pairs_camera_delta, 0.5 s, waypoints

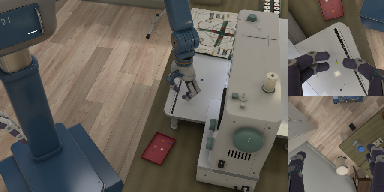R -305 106 653, 4 74 68, 82 -40 40, 126, tips 0 -75 146, 12 74 147, -12 74 147. L 136 -6 1244, 3 72 69, -71 -47 52, 24, tips 0 21 129, 12 -20 130, -12 -20 130. Camera 1006, -2 -72 -69

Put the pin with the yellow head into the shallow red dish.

R: position x=+0 y=+0 z=-1 rotation rx=-0.2 ry=+0.1 rz=-0.1 | L: position x=+1 y=+1 z=+3 rotation rx=+0.2 ry=+0.3 rz=-0.1 grip=+1 thumb thumb_x=+0 thumb_y=+1 thumb_z=+1 index index_x=+0 index_y=-1 index_z=+0 middle middle_x=+0 middle_y=-1 middle_z=+0
